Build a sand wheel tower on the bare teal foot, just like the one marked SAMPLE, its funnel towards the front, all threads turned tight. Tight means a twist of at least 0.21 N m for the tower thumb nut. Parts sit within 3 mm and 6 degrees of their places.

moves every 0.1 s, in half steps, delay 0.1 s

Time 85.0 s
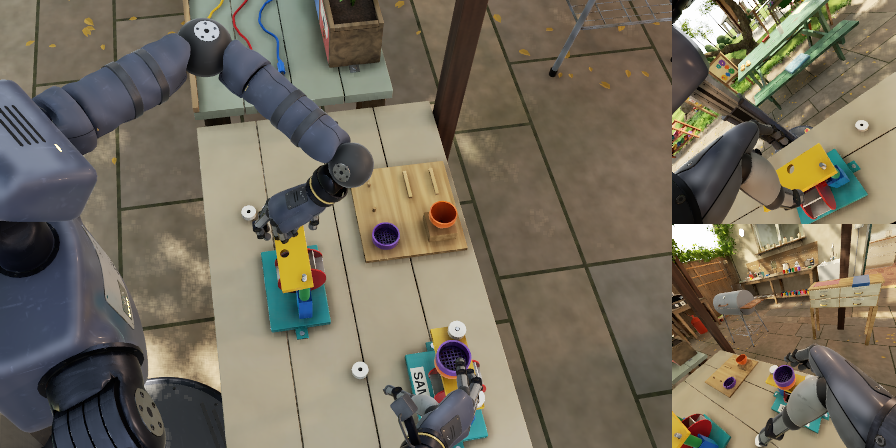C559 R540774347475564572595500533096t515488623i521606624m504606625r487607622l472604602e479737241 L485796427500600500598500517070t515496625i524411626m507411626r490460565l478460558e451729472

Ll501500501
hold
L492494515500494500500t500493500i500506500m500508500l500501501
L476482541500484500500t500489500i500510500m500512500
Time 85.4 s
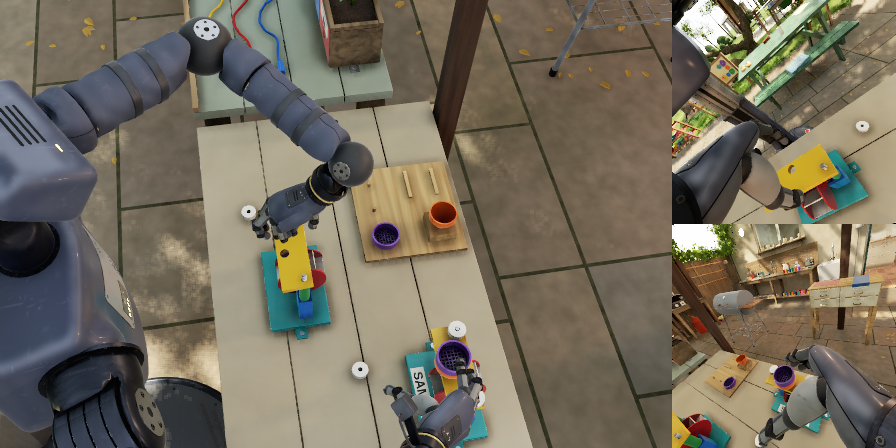C559 R540774347475564572595500533096t515488623i521606624m504606625r487607622l472604602e479737241 L485796427500600500598500518070t515496625i524411626m507411626r490460566l479460559e451729472

L461488563500476500500t500489500i500510500
L453512574500474500500t500497500i500503500e427496556
L451534576500474500500t500498500i500503500e426504550
L455544572500474500500t500500499i500503499m500502499
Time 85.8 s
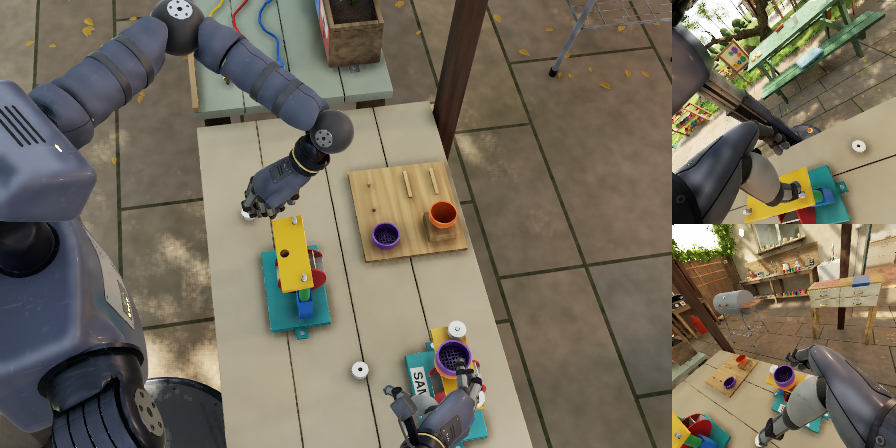C559 R540774347475564572595500533096t515488623i521606624m504606625r487607622l472604602e479737241 L476796441500600500594500534049t515486625i524421626m507423626r490460566l478461559e439728482

L458554567500472500500t500493499i499506499m500505499r500500498l501500499
L460560565500472500500t500498500i500502500m500501500r500499500l501500500
L461566559500470500500i500499500m500499500r500500501
L466572554500468500500r500500501l500500501e451522515
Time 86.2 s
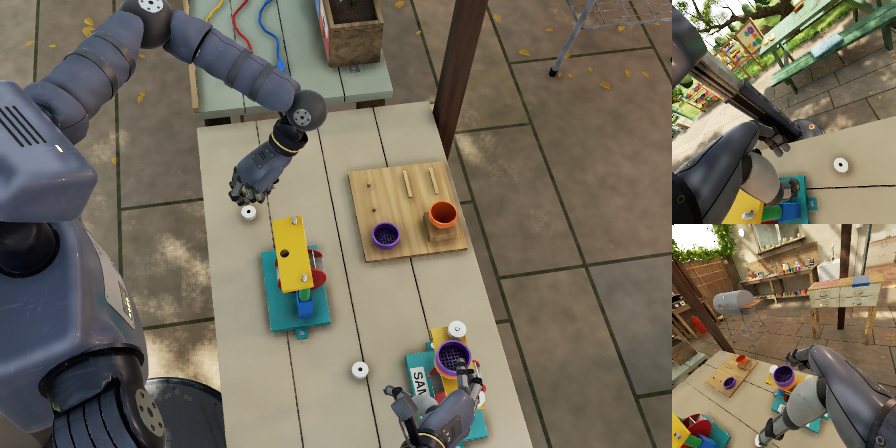C559 R540774347475564572595500533096t515488623i521606624m504606625r487607622l472604602e479737241 L467808455500600500585500553042t515482624i524425625m507425625r490460566l479461559e424732490

L471574546500468500500e464522509
L479574537500468500500e473526504
L484574526500468500500
R500500500 L490570515500468498500
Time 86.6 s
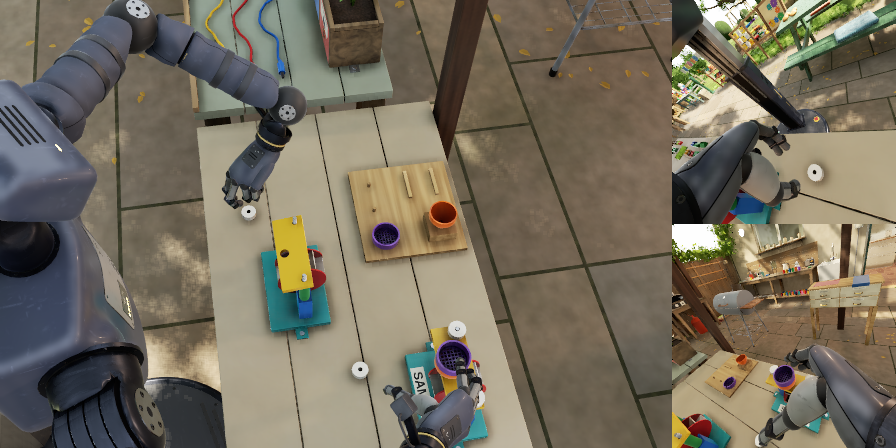C559 R540774347475564572595500533096t515488623i521606624m504606625r487607622l472604602e479737241 L462825464500600500569500572045t515483625i524423625m507424625r490460566l479461560e416737492

L495552507500476498500
L497524504
hold
hold
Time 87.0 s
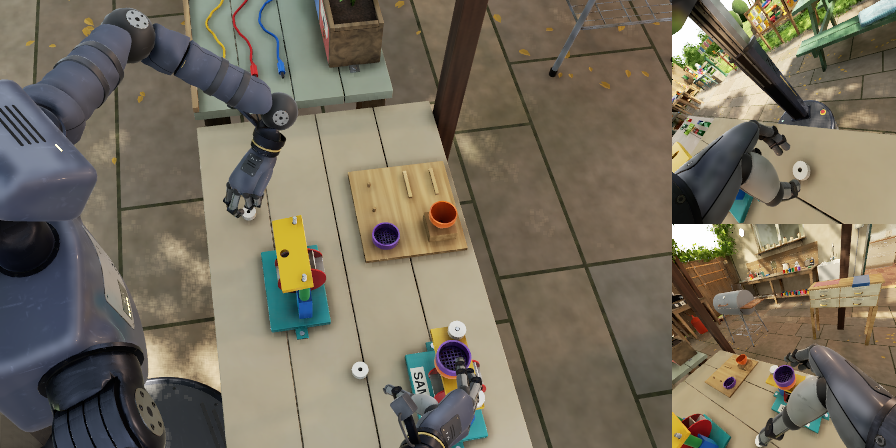C559 R540774347475564572595500533096t515488623i521606624m504606625r487607622l472604602e480737241 L460834466500600500558500581045t515483625i524423625m507424625r490460566l479461560e414743491

hold
hold
L500530500t500497500i500503500m500502500
L500558500t500494499i500502500r500500499
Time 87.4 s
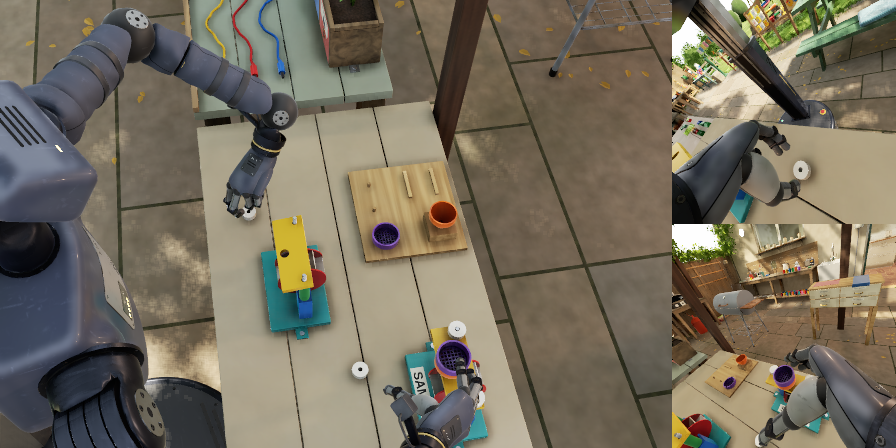C559 R540774347475564572595500533096t515488623i521606624m504606625r487607622l472604602e480737241 L461834466500600500559500581045t515483625i524424625m507424625r490460566l479461560e414743491

L498560498t500497500i500502500
L500544500t500495499i500502500m500502500l500500499e518520488
L500524500t500501500i500499500m500499500l500499500
L500508500i500501500m500500501l501500500
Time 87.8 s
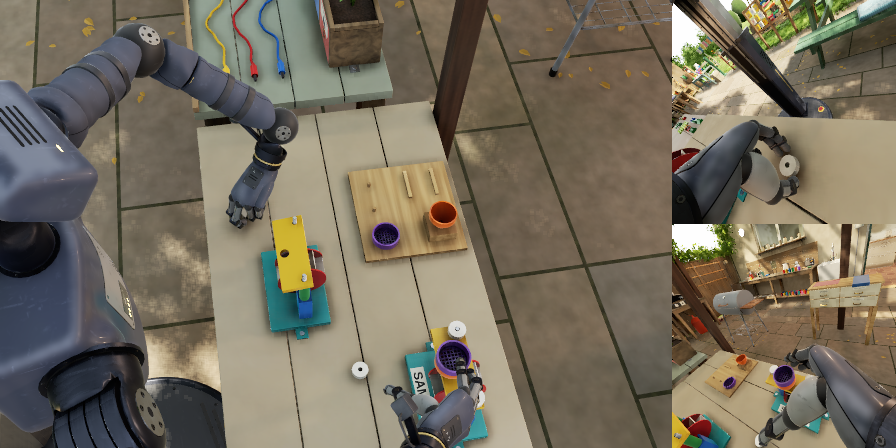C559 R540774347475564572595500533096t515488623i521606624m504606625r487607622l472604602e480737241 L461846466500600500559500581037t515478624i524427625m507426625r490460566l479461559e417749488

Lr500500501l500500501
Lt500497500i500504500m500504500
Li500504500m500506499
Lt500496500i500504500m500506499
Lt500497500i500504500m500505500
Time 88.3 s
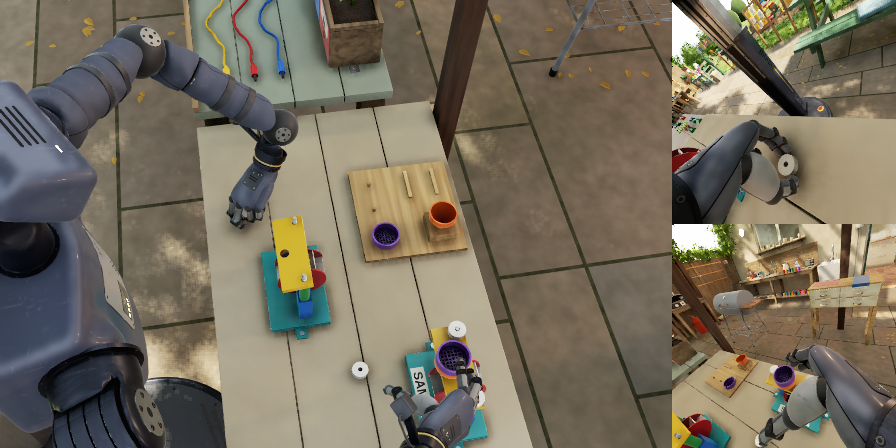C559 R540774347475564572595500533096t515488623i521606624m504606625r487607622l472604602e480737241 L461846466500600500559500581033t515477624i524429625m507429625r490460566l478461560e418749488

Lt500497500i500504500m500504500
Lt500497500i500504500m500504500
Lt500501500i500504500m499500500
Li500505500m500499500
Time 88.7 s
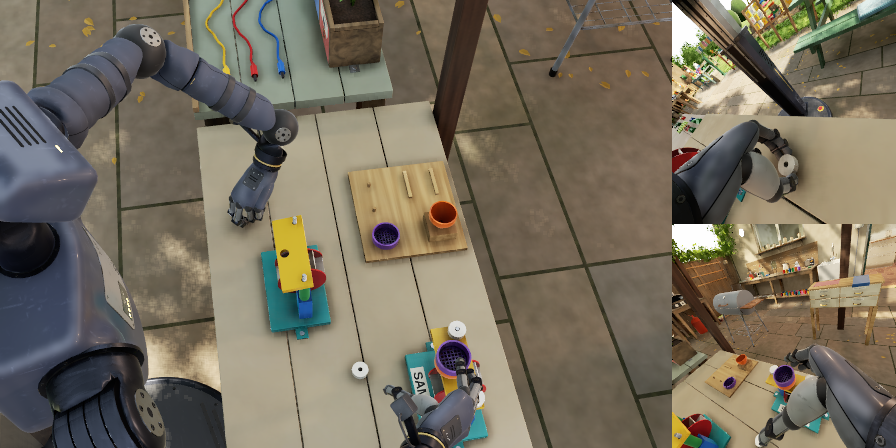C559 R540774347475564572595500533096t515488623i521606624m504606625r487607622l472604602e480737241 L461846466500600500559500581026t515475624i524434625m507434625r490460566l478461560e418749488

Lt500497500i500501500m500502500r500500499l501500499
Lt501489498i499502499m500505499r500500497l501500498
Lt501488498l501500497
Lt500491498r500500497
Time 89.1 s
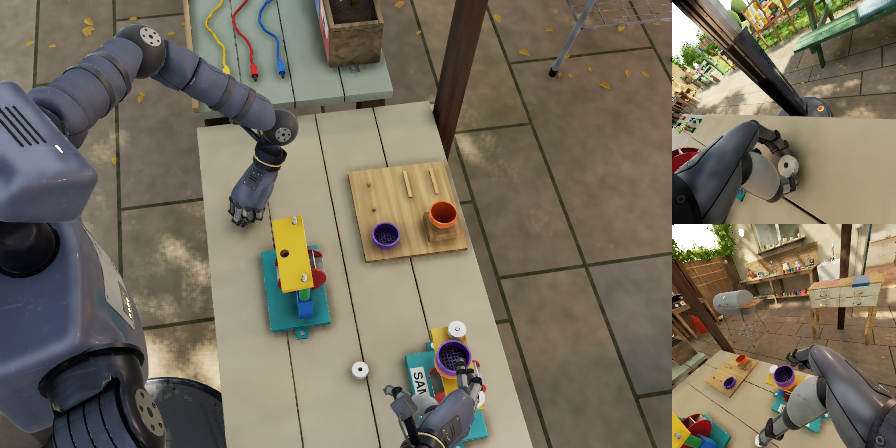C559 R540774347475564572595500533096t515488623i521606624m504606625r487607622l472604602e480737241 L461846466500600500559500581025t515475624i524435625m506435625r490460565l479461559e418749488

Lt500491498i500504499m500505498r500500497l501500497
Lt500489497i500506498m500506497r500500497
Lr500500497l500500498
L498496500500498500500t501487497i499506499m500507498r500500497l500500498
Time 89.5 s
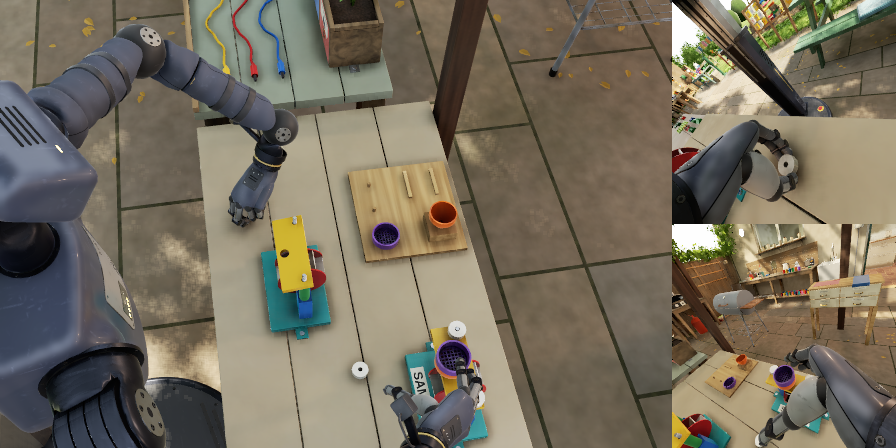C559 R540774347475564572595500533096t515488623i521606624m504606625r487607622l472604602e480737241 L461846466500600500559500581023t515473624i524435625m506435625r490460562l479461556e418749488

L496480497l500500498
L493458493500496500500r500499497l500499498
L484438482500488500500t501487497i499507498m499508497l500499498
L477426466500482500500t501486497
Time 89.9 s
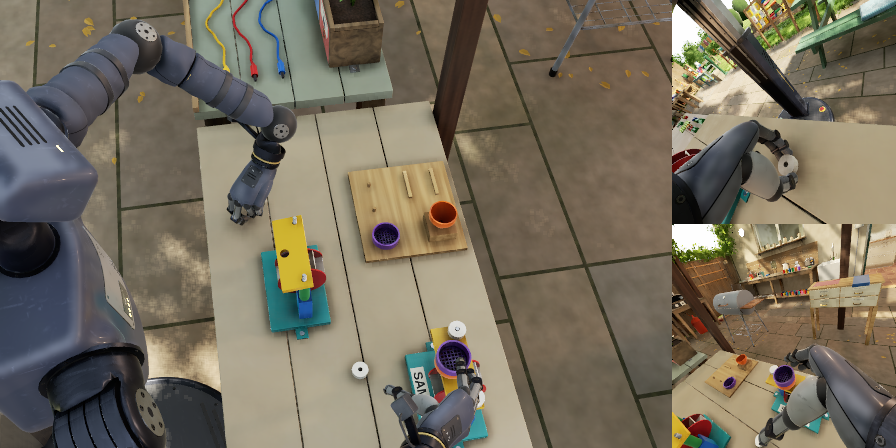C559 R540774347475564572595500533096t515488623i521606624m504606625r487607622l472604602e480737241 L460841465500600500557500582023t516473624i524435626m507435626r490460558l479461553e415746490

L481422451500478500500t501485496r499499499l500499499e457458520
L492422440500478500500t501484496i499507498m500508497
L506426432498478502500t501483495m500509497r500499499l500499499
L515430425498478502500r500498499
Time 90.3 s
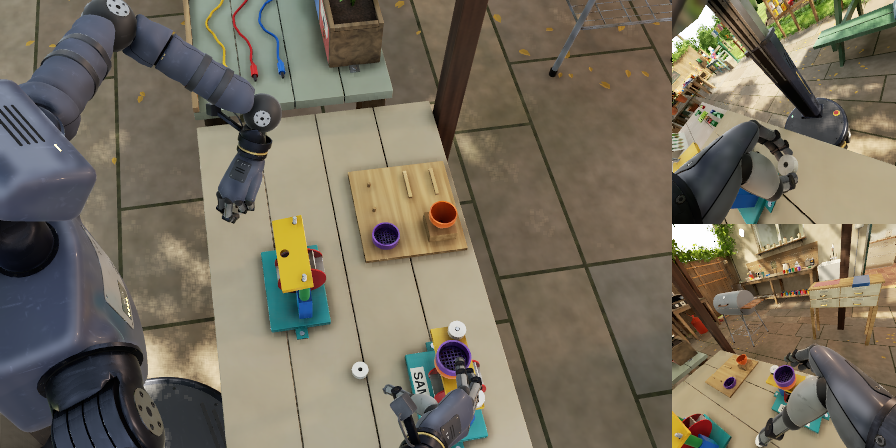C559 R540774347475564572594500533096t515488623i521606624m504606625r487607622l472604602e480737241 L456825455501600501544499590023t516473624i524436625m506435625r490459557l478459552e406738494

L523436422500478500500
L527440421500480500500e522482499
L533444422498480500500e537480495
L540450421498480500500e544486492
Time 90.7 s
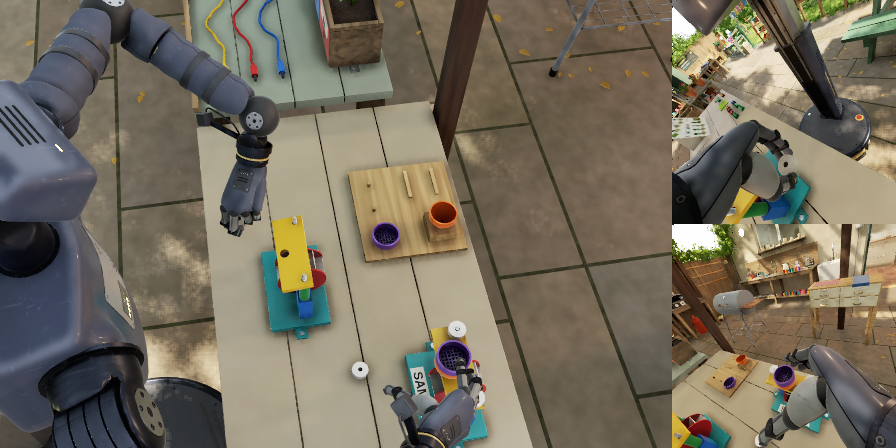C559 R540774347475564572595500533096t515488623i521606624m504606625r487607622l472604602e480737241 L461811439500600501530499596022t516473624i524436625m506435626r490457556l478459551e407734495

L546454420498478500500
L550458420500478500500
L557464423500476500500
L563472426498474500500e568490473
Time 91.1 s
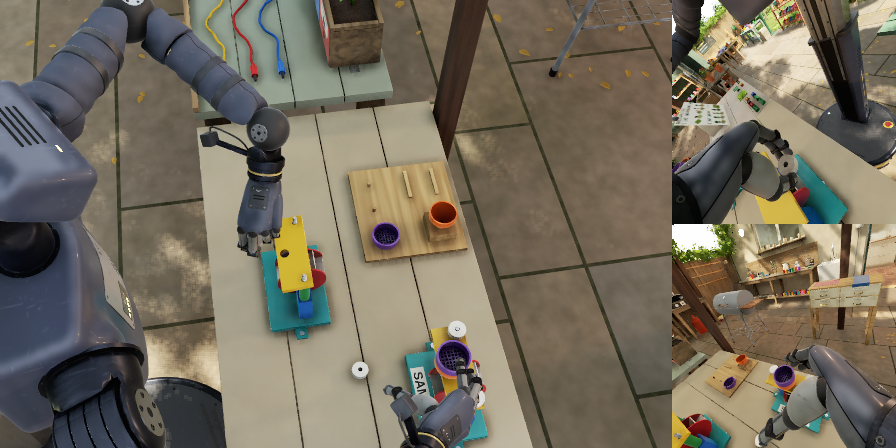C559 R540774347475564572595500533096t515488623i521606624m504606625r487607622l472604602e480737241 L470801422500600500514500599022t516473624i524436625m506435626r490457556l478459551e418731492

L570484437498472500500e564488473
L572496452500472500500
L564508475500474500500
L551516493500478498500
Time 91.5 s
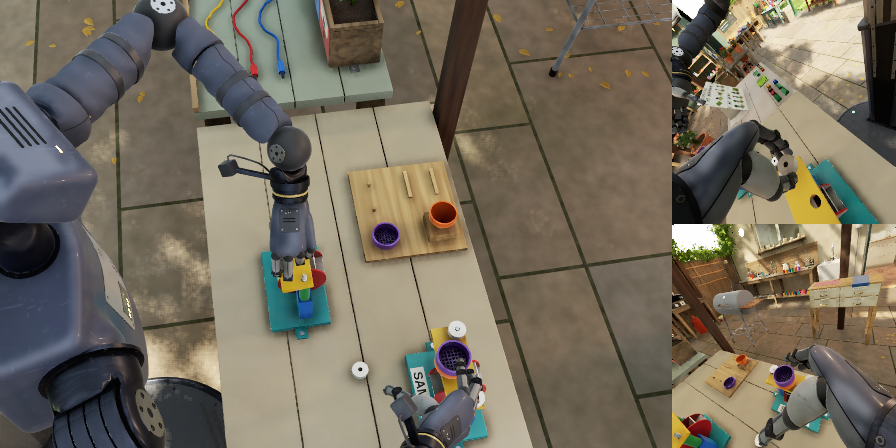C559 R540774347475564572595500533096t515488623i521606624m504606625r487607622l472604602e480737241 L485797408499600500494500600022t516473624i524436625m506435626r490457556l478459551e433730486

L526514502498488498500
L508506503
hold
hold
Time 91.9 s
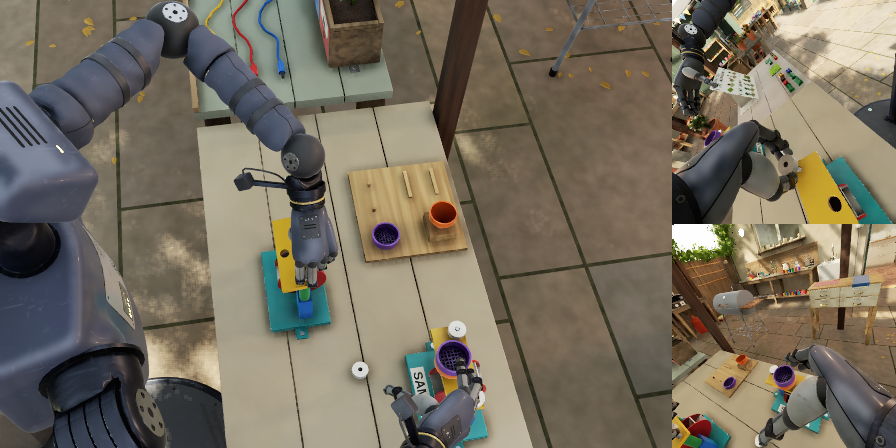C559 R540774347475564572595500533096t515488623i521606624m504606625r487607622l472604602e480737241 L492799407500600499484501599022t516473624i524436625m506435626r490457556l478459551e436731484

L498502500
L498506500
L498508502
L500510502
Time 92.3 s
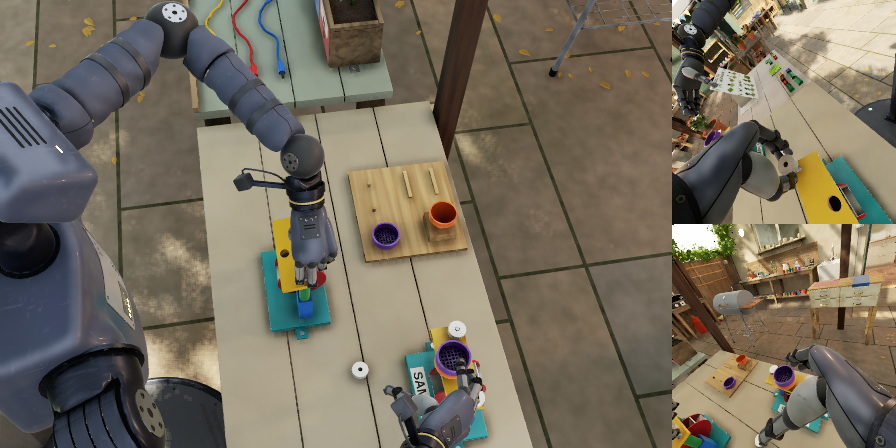C559 R540774347475564572595500533096t515488623i521606624m504606625r487607622l472604602e480737241 L492800407500600500484501599022t516473624i524436625m506435626r490457556l478459551e436732484

L500510500
L500508498
L500506500
L500506500
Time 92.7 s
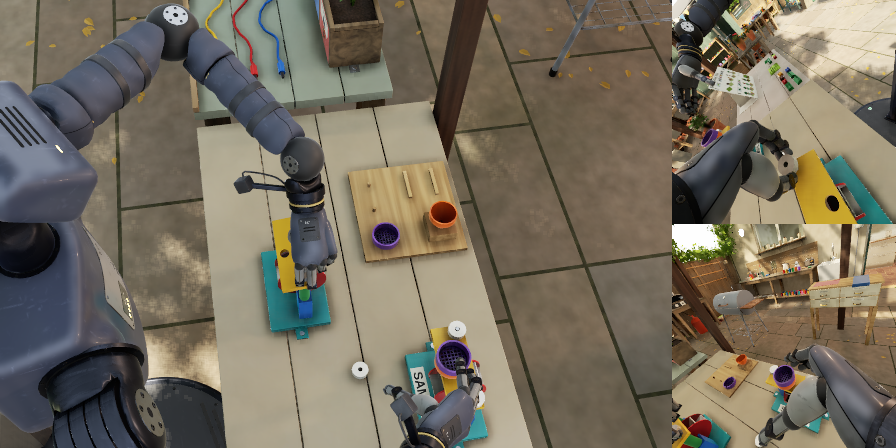C559 R540774347475564572595500533096t515488623i521606624m504606625r487607622l472604602e480737241 L492802407500600499484501599022t516473624i524436625m506435626r490457556l478459551e436733484

hold
L498502500
hold
hold
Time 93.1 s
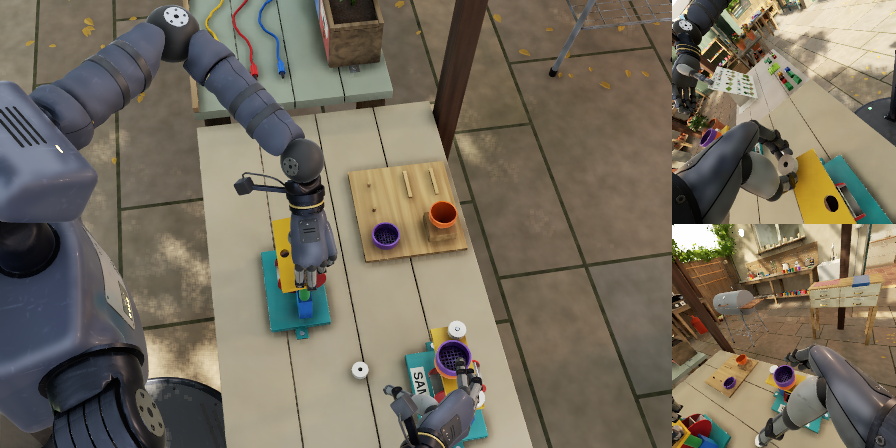C559 R540774347475564572595500533096t515488623i521606624m504606625r487607622l472604602e480737241 L492803407500600499484501599022t516473624i524436625m506435626r490457556l478459551e436733483

L500508500
L498516500
L498512500
hold
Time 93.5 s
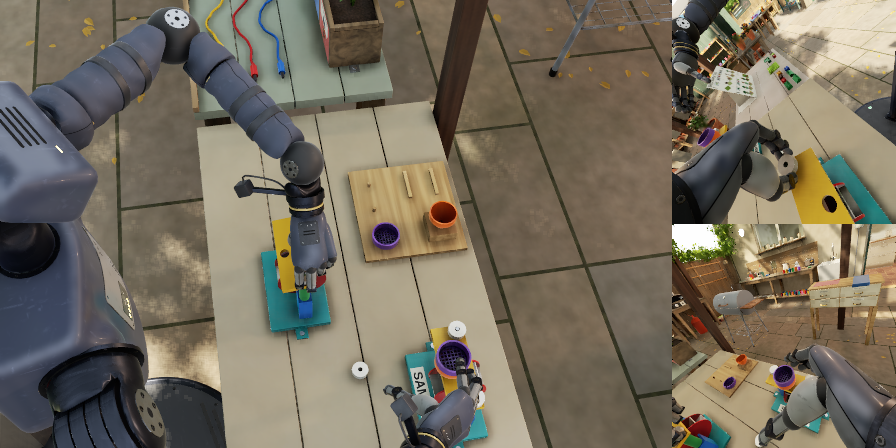C559 R540774347475564572595500533096t515488623i521606624m504606625r487607622l472604602e480737241 L492805407500600499484501599022t515473624i524436625m506435626r490457556l478459551e436734483

hold
L500502500502540500500t501482494i498508497m500511495
L500502500502580500500t501481494i498509497e550512463
L500502500500596502500
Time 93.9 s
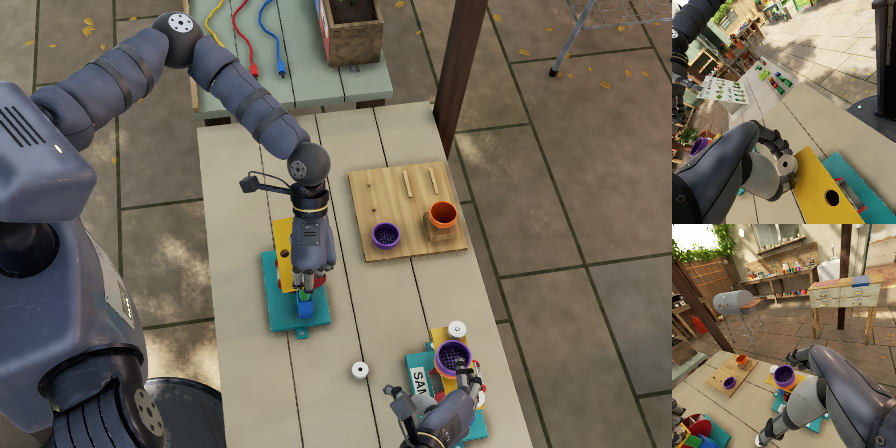C559 R540774347475564572595500533096t515488623i521606624m504606625r487607622l472604602e480737241 L492805407501600500504500600022t515473624i524436625m506435625r490457556l478459551e438736482

L500502500500598502500m499510496
L500500500500598500500e566504437
L500500500500600500500
L500502500502600500500e558492432
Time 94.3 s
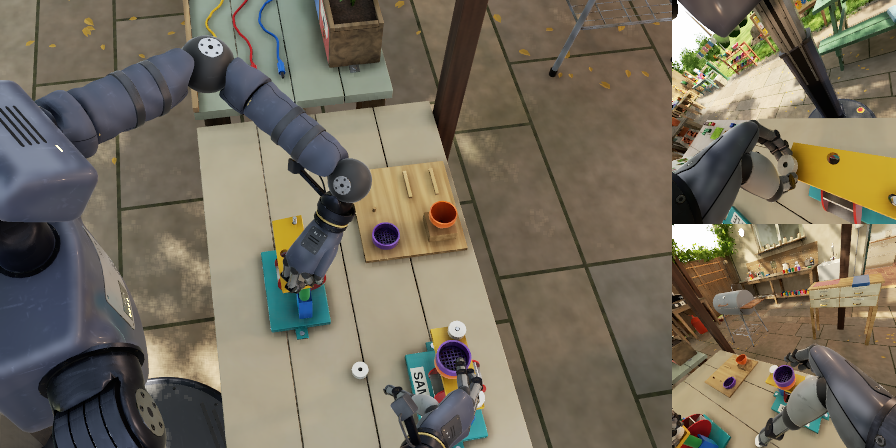C559 R540774347475564572595500533096t515488623i521606624m504606625r487607622l472604602e480737241 L492805407500600499569500572022t516473624i523436625m506436625r490457556l478459551e451738470

L500502498502598500500
L500500498500598500500e543484439
L500502500500598500500t500485496i499506498m500507497
L500502500500600498500t499495499i500502499m500502499
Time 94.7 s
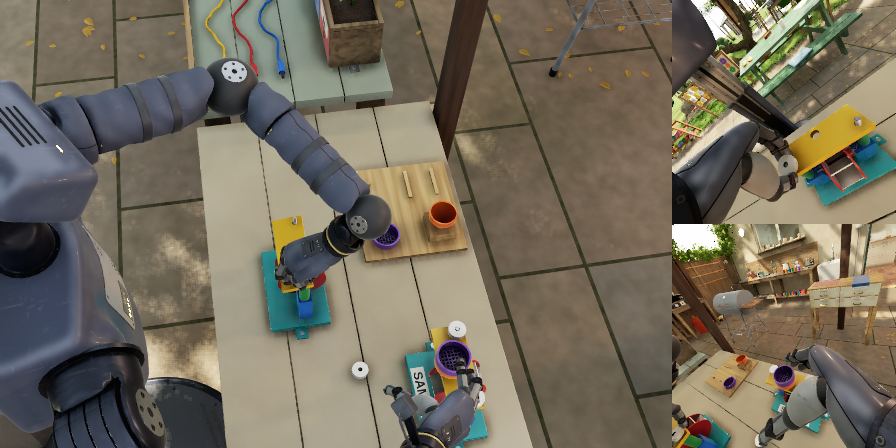C559 R540774347475564572595500533096t515488623i521606624m504606625r487607622l472604602e480737241 L492805407500600499600501507022t517473624i523436625m506436625r490457556l478459551e462736457

L500500498502586498500t499501500i500499500m500499500e521482463
L498500498502512500500t499502500i500498500m500498500
L498502500500434500500t499503500i500497500m500497500
L500502502500396498500t499504500i500497500m500496500e473516547
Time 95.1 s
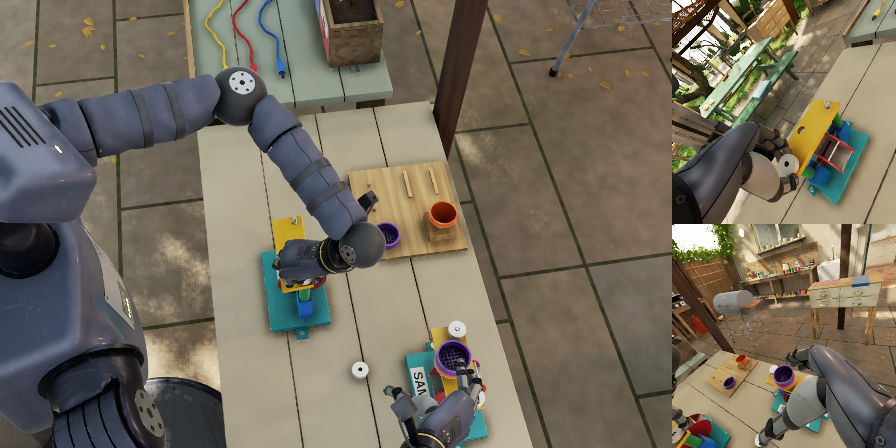C559 R540774347475564573595500533096t515488623i521606624m504606625r487607622l472604602e480737241 L492805407499600500597501477027t516475624i524434625m506434625r490457556l478459551e466733450

L500500502500390498500i500497500
L500500500500390500500t500501500i500497500m500497500r500501502l500501501e452512568
L500500500498390500500m500498500r500501504l500501503
L500498500498390500500i500498500r500503505l501503504e435504576
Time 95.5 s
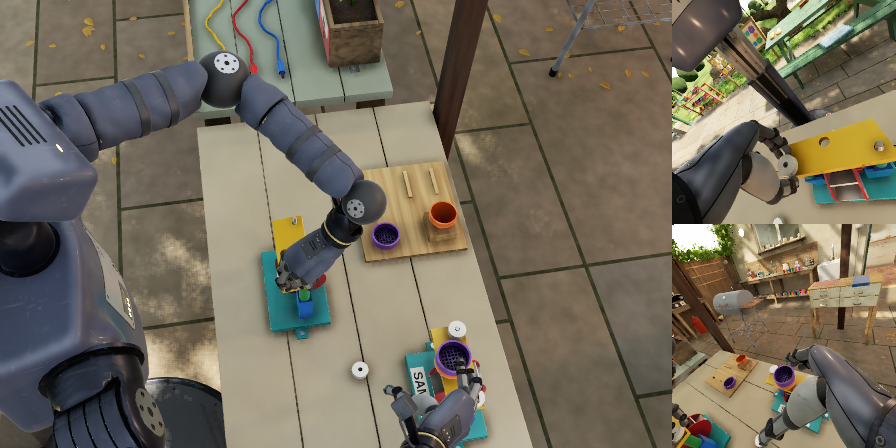C559 R540774347475564572595500533096t515488623i521606624m504606625r487607622l472604602e480737241 L492806407500600501584500554034t516478624i524430625m506430625r490458557l478459551e458737462

L500498500500388500500r500501506l501501505
L500500502500388498500t499500500m501499500r500500504e425492570
L500500500500392498500r500499503l500500503
L500498500498402498500r500500502e441478548
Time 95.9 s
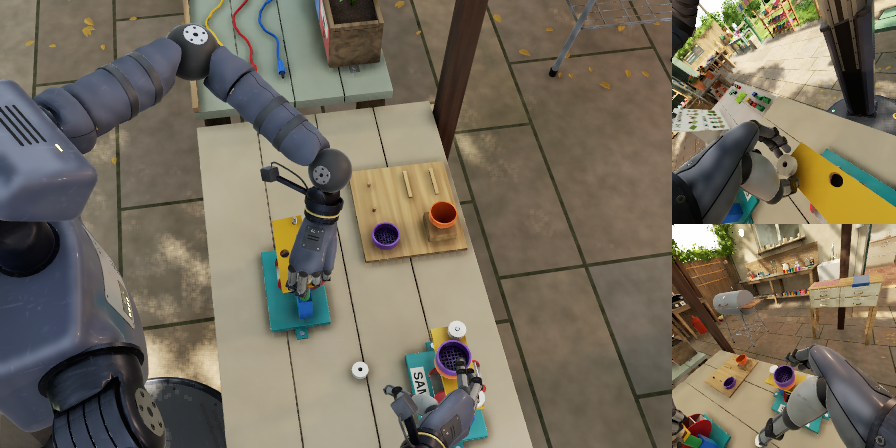C559 R540774347475564572595500533096t515488623i521606624m504606625r487607622l472604602e480737241 L492806407499600501517499598035t515478624i524428625m506428625r490459563l479461557e444737477

L500498500498412498500l500500502
L500498500500424498500r500501501
L498498498498432500500r500501501
L498500498498436500500e478508511
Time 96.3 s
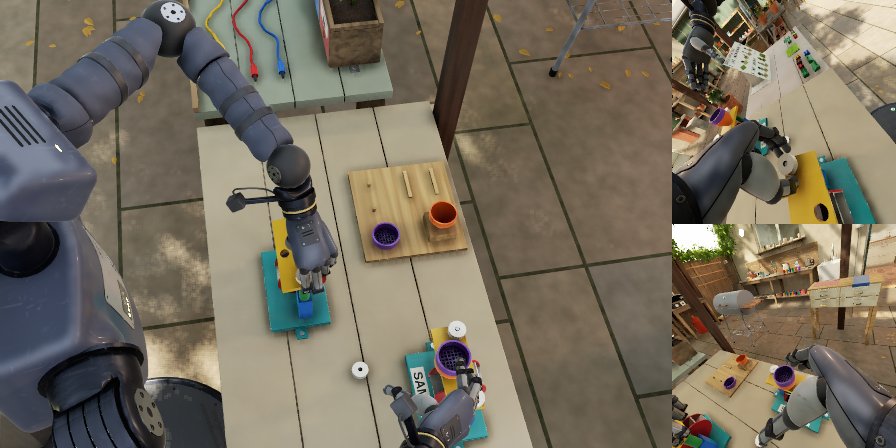C559 R540774347475564572595500533096t515488623i521606624m504606625r487607622l472604602e480737241 L492805407500600501456499590035t515478624i524428625m507428625r490460565l478461559e434732485

L498500498500436500500r500500501
L500500498500428500500t500495500i500507500m500505500e475560503
L502500500500418500500i500509500e477584493
L503500505500406500500i500504500m500505500
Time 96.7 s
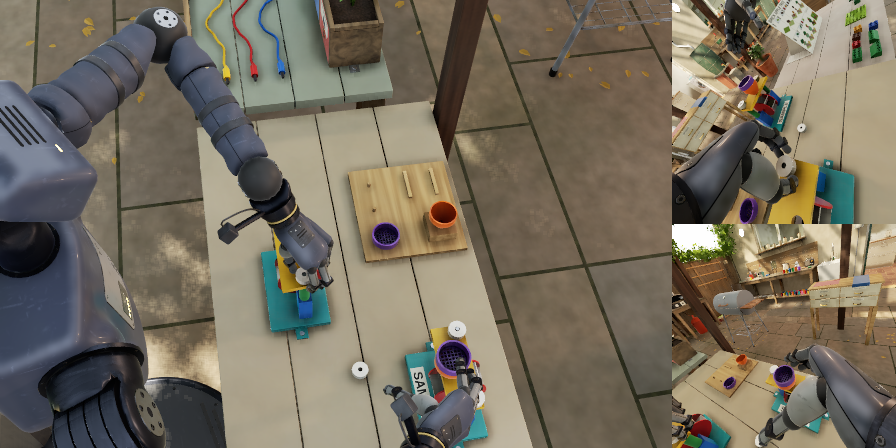C559 R540774347475564572595500533096t515488623i521606624m504606625r487607622l472604602e480737241 L492806406499600500418499557030t515476624i524432625m507431625r490460566l478461559e430737486

L504500503500396498500t500496500i500504500m500505500
L504500501i499501500m499501500
L502500500502524500500t501490498i499506499m499504498r500500498l501500499e497480510
L500502502502582500500t503483495i499507498m499507497r500500497l501500497
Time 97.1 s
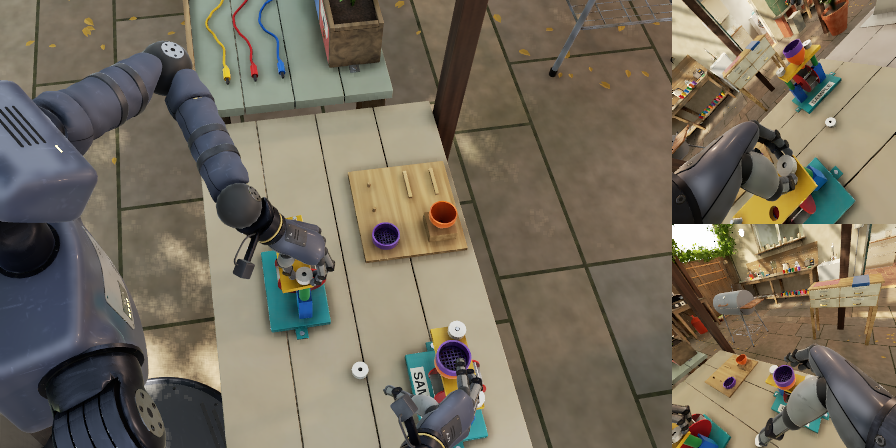C559 R540774347475564572595500533096t515488623i521606624m504606625r487607622l472604602e480737241 L492805406500600499401500511025t514474625i524436625m506433626r490460566l478461559e430752481

L498500502500594500500t502485496i499506498m500505498
L500500502500586500500t500485495i499507498m500506498r500500497l501500497
L502500500498576500500t499484495i499509497m500507497r500500497
L502500500498570500500m500508497r500500497l500500498
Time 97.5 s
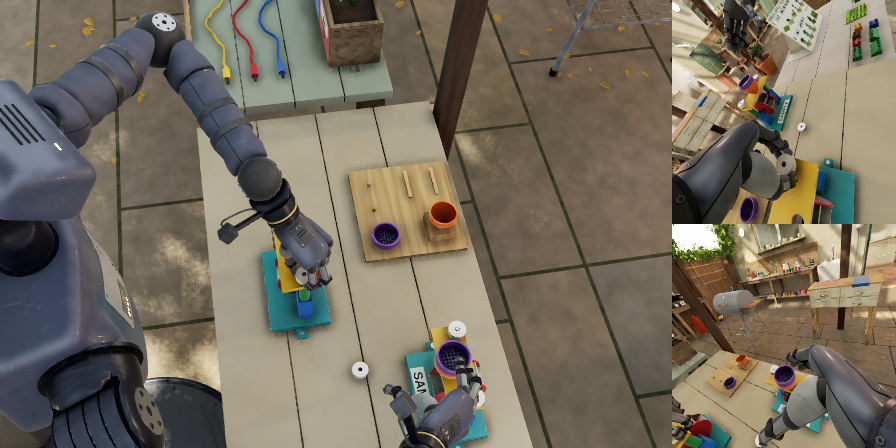C559 R540774347475564572595500533096t515488623i521606624m504606625r487607622l472604602e480737241 L492806407499600501427499568022t517471624i524436625m506434625r490460562l479461556e429740486

L502498500500568500500r500500497l500500498
L502498500500572500500t499483495l500500498e524508485
L502498498498578500500r500499497l500499498
L502498498498584500500
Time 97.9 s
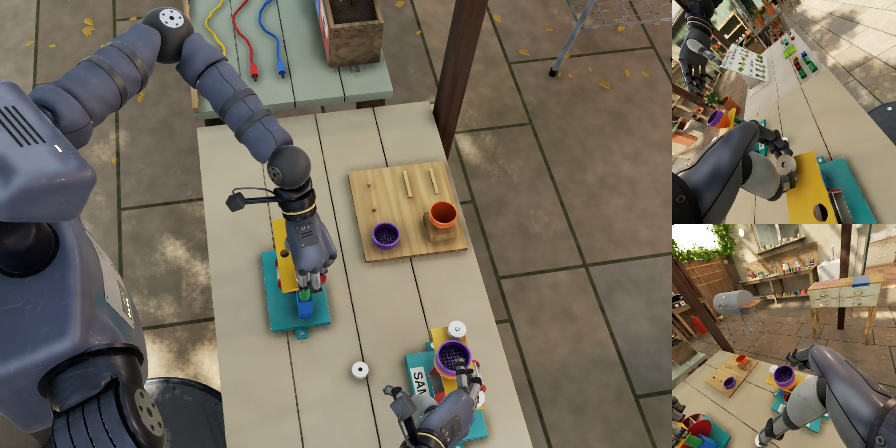C559 R540774347475564572595500533096t515488623i521606624m504606625r487607622l472604602e480737241 L492806407500600501471499596021t516472624i524437625m506434624r491460559l479461553e433736485

L502498498498596500500
L502498498498606500500t498483495m500507498r499499499l500499499
L501498496500612502500
L501498496500612502500e577496426
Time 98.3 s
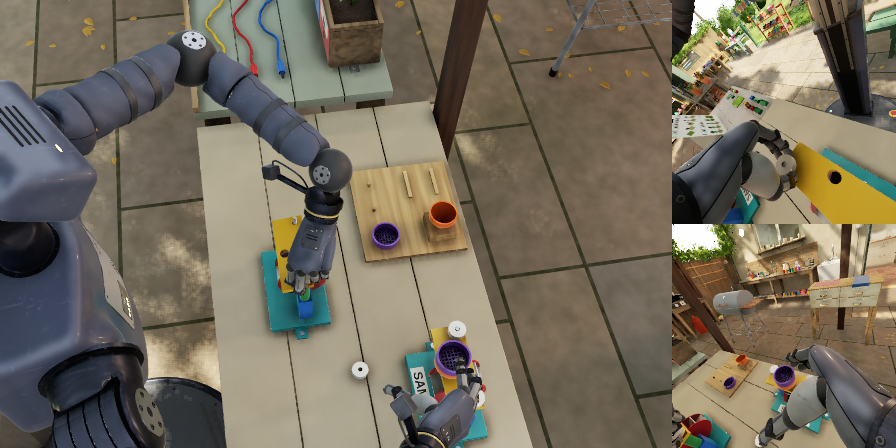C559 R540774347475564572595500533096t515488623i521606624m504606625r487607622l472604602e480737241 L492806407500600500541500591021t516472624i524437625m506434625r490459557l478459552e443741477

L501498496500612500500r500499499l500499499
L499498496500612500500e567476425
L499498496500612502500
L499498496500612502500t499487496i499505498m500505498r500499500e546478436
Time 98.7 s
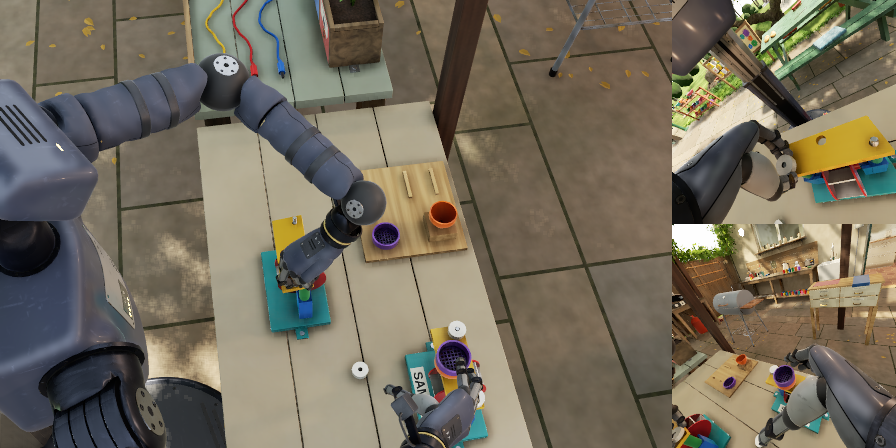C559 R540774347475564572595500533096t515488623i521606624m504606625r487607622l472604602e480737241 L492806408501600500595499532021t516472624i524437625m506435625r490458556l478458551e458739462

L499498496500614502500t500496499i500501500m500501500r499500500
L497498495500592502500t500501500i500499500m500499500r500501500e526478457
L497498495500512500500t499502500i500498500m500497500r500501500
L496498497500434500500t498503500i500497500m500496500
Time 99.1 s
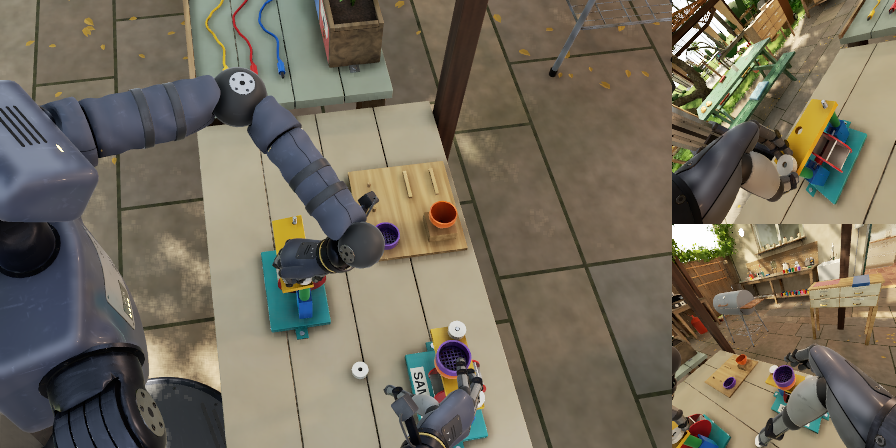C559 R540774347475564572595500533096t515488623i521606624m504606625r487607622l472604602e480737241 L492806407500600500594500466025t518474624i524436625m506434625r490458556l478458551e465735451

L498500500500398502500t499503500i500495500m500495500r500500501l500501501e471522544
L500500502500390502500t499503500i499494500r500501504l500502504
L500500500500390500500r500501503l500501503e452512566
L500500498498390498500r500501506l501501505
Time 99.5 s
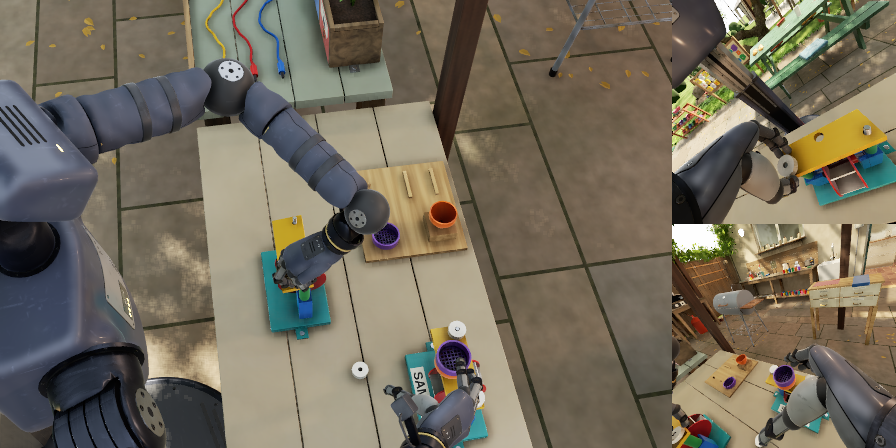C559 R540774347475564572595500533096t515488623i521606624m504606625r487607622l472604602e479737241 L492806407500600501592500538034t515478624i524429625m506429625r490459559l478460553e460738459

L500498498498390498500e435506574
L500500500498390500500r500501503l500500503
L500500500498390500500r500500502l500500502e428494567
L500498500498392500500r500500502
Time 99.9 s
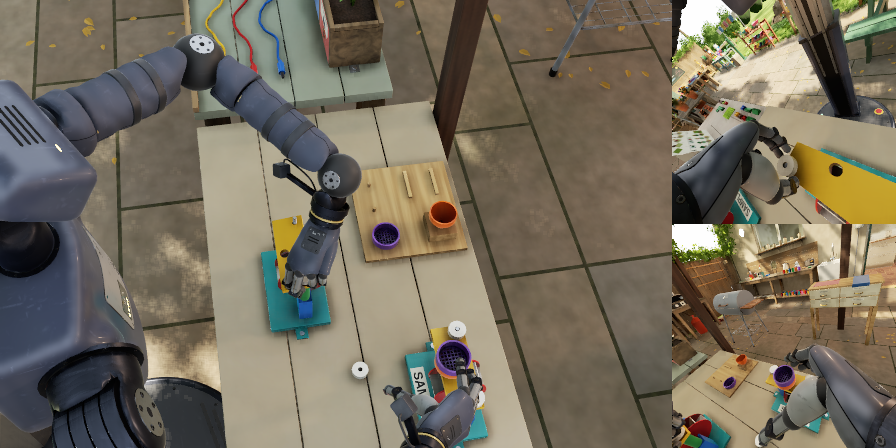C559 R540774347475564572595500533096t515488623i521606624m504606625r487607622l472604602e479737241 L492806407499600501535500594036t515479624i523428625m506429625r490460563l478460557e446740474

L502498498500400498500
L500500498500410498500r500500502l501500501e459470533
L500498500498420498500
L498498500498428500500l500501501e473492516
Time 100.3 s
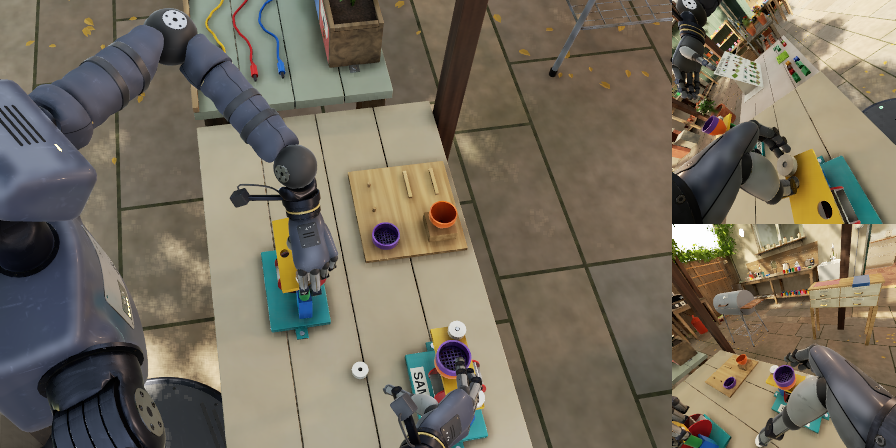C559 R540774347475564572595500533096t515488623i521606624m504606625r487607622l472604602e480737241 L492806407500600501465499594036t515479624i523428625m506429625r490460566l479460559e435736484

L498500498498432500500l500501501e475526508
L500500498500430500500t500496500i500503500m500503500
L502500500500422500500t500495500i500510500m500504500e474570496
L502500500500412500500t500495500m500504500
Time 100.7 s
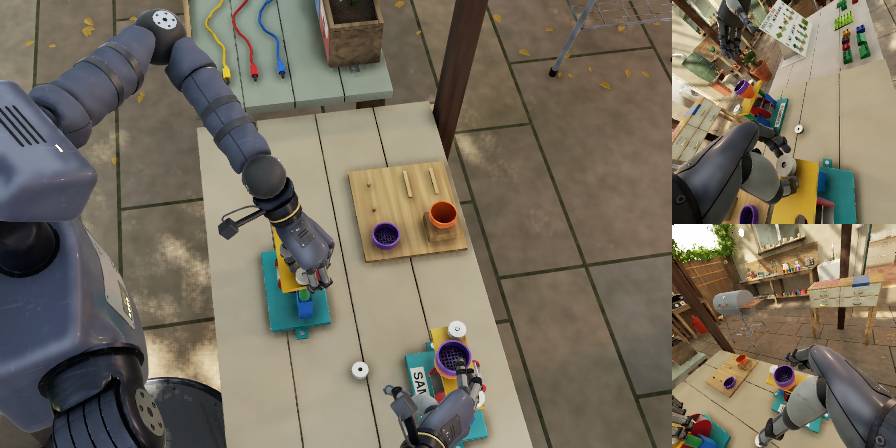C559 R540774347475564572595500533096t515488623i521606624m504606625r487607622l472604602e480737241 L492806407499600500423499564032t515477624i523430625m506430625r490460566l479461560e429738486

L502500502500400500500t500501500i500504500m500504500
L504498503502400498500t500502500i500499500m500504500
L502498502502434498500t500497500i500502500m500501500
Lt501488497i499506498m500504498r500499498l500499498
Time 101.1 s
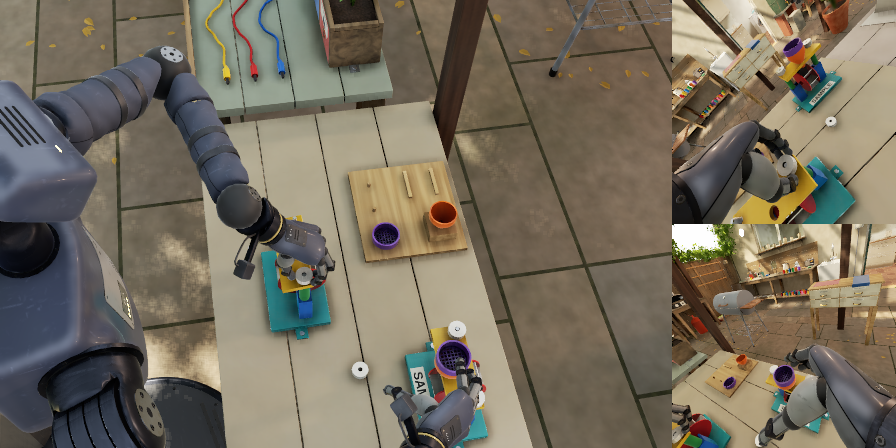C559 R540774347475564572595500533096t515488623i521606624m504606625r487607622l472604602e480737241 L492805407500600500400500501028t515476624i524434625m506433625r490460566l479461560e429754481

L500500502500496500500t501481495i499510497m500507497r500500497l501500497
Lt501486496i499507498m500505498r500500497l501500497
L500500502500508500500t501485496i499508498m500506498r500500497l501499497
L500500500502546500500t501483495i498510497r500500497l501500497
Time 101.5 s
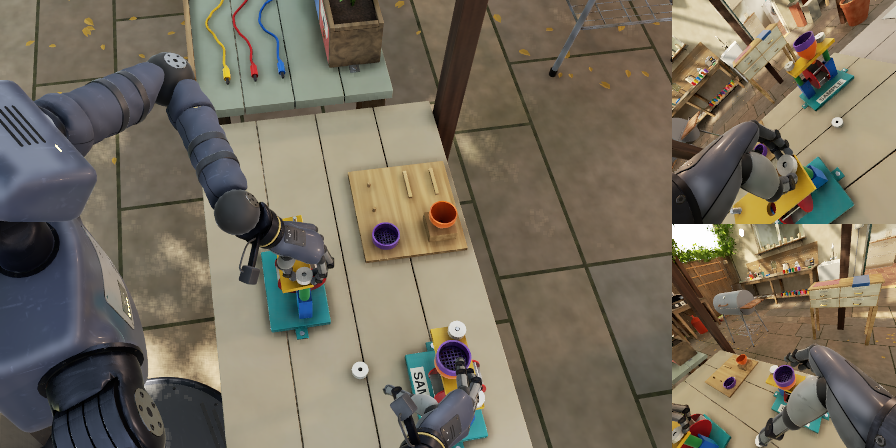C559 R540774347475564572595500533096t515488623i521606624m504606625r487607622l472604602e480737241 L492806407500600500400500496023t515473624i524436625m506434625r490460563l479461557e431757479

L500500500502584500500t501481495i498511497m499508497r500500497l500500498e474442541
L498502500500596502500t501483495i498509497m499506497r500500497l500500498
L498500500498590502500t501481494i498510497m500507497r500499497l500500498
L500500500498580500500t501482495l500499498
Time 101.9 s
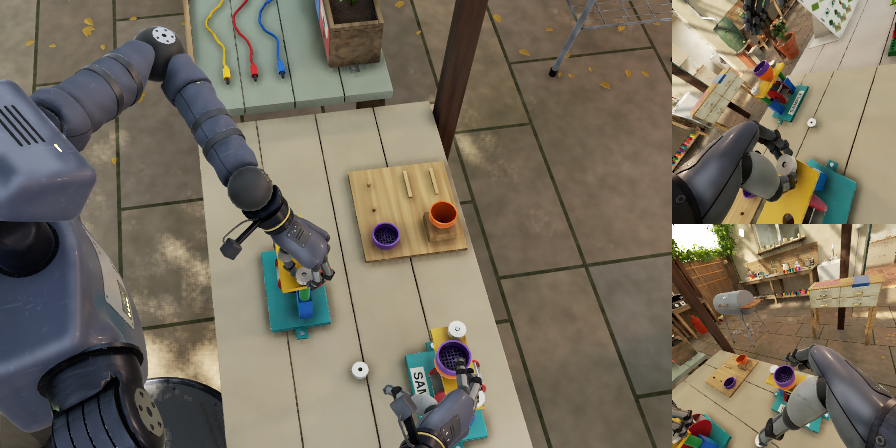C559 R540774347475564572595500533096t515488623i521606624m504606625r487607622l472604602e480737241 L492806407499600501414499551022t516472624i524436625m505434624r490460560l479460554e427747485

L500500500498574500500r500499498l500499498
L500500500498570500500
L502500500498570500500t500485496i498509497m500506498r499499498l500499499
L502500500500576500500t500483495i498510497m500507498
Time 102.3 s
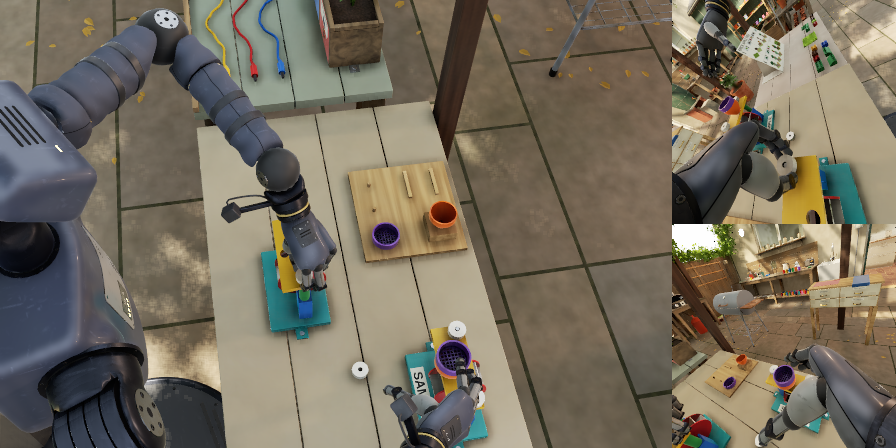C559 R540774347475564572595500533096t515488623i521606624m504606625r487607622l472604602e480737241 L492806407500600500453499588023t516473624i524436625m506434624r490459557l479459552e430738486

L500500498500582500500t500482495r500499499
L500500498500592500500r500498499
L500500498500602500500
L500500498500608500500e573504440
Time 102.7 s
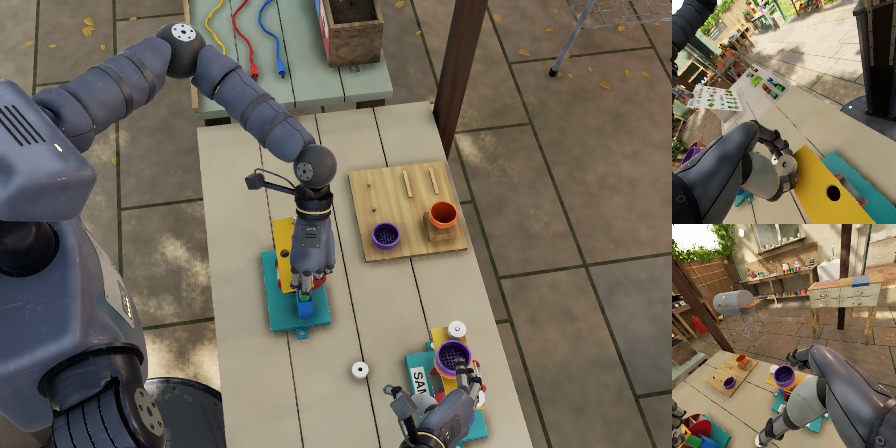C559 R540774347475564572595500533096t515488623i521606624m504606625r487607622l472604602e480737241 L492806407500600501515499599023t516473624i524436625m506435624r490457556l478459551e438740480

L500500498500612502500
L500500498500612502500
L498500498500612500500e565490426
L498500498502612500500
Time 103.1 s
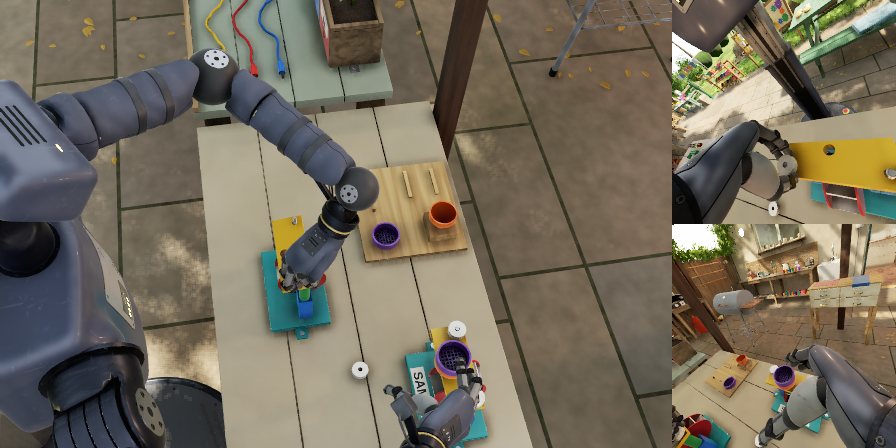C559 R540774347475564572595500533096t515488623i521606624m504606625r487607622l472604602e480737241 L492806407500600499582501557023t517473624i524436625m506435624r490457556l478459551e453741467

L498500498502612500500t498483495i499509497m500505498
L498500498502612500500t499492498i499504499m500502499e541480439
L498500500502608498500t500501500i500499500m500499500
L498500498502546500500t500502500i500498500m500498500
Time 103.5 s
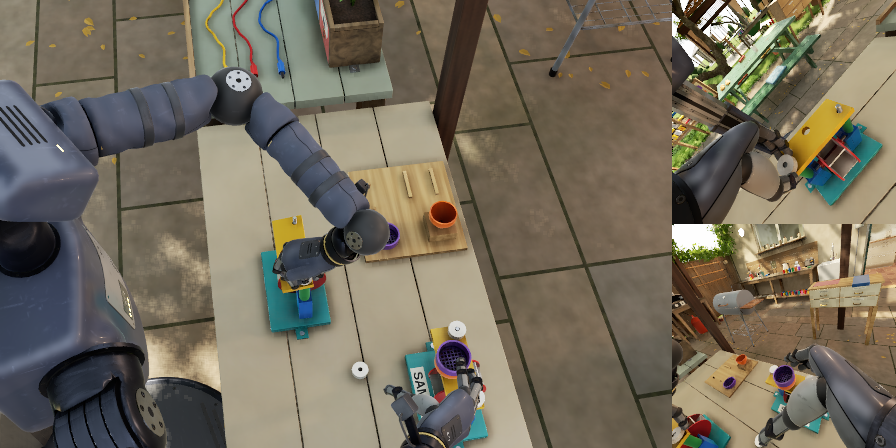C559 R540774347475564572595500533096t515488623i521606624m504606625r487607622l472604602e480737241 L492806407500600499598500479024t517473624i524436625m506434625r490457556l478459551e463738453

L498500498502460500500t499503500i500497500m500497500
L498502500502406500500t499503500i500497500m500496500e477514537
L499502504500390500500t500503500
L500500502500390500500t500503500i500498500
